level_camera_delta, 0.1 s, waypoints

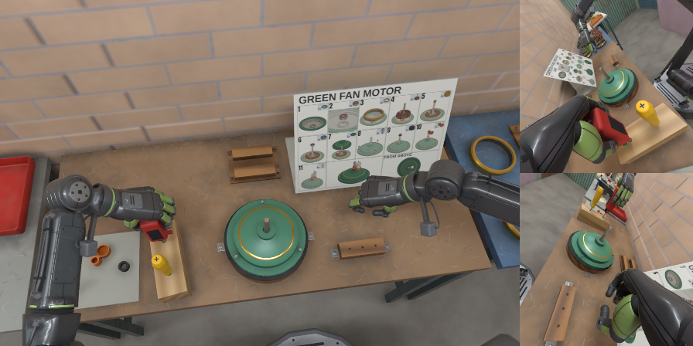R 262 883 346, 0 100 -1, -97 1 23, 7, tips 18 31 106, 18 63 108, 7 43 74, -9 40 66, -21 39 60. L -244 832 295, 0 100 -1, -97 -1 -25, 35, tips 15 -22 124, 24 -71 126, 5 -72 126, -12 -88 122, -28 -87 109. Base. Camera 1799, 0 89 46, 100 0 0

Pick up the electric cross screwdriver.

R500500500500499500501t500500500i500501500m500501499r500500499l499500500 L499481500501500500486t506453478i496530489m500518493r500500500l500500500 B500500500
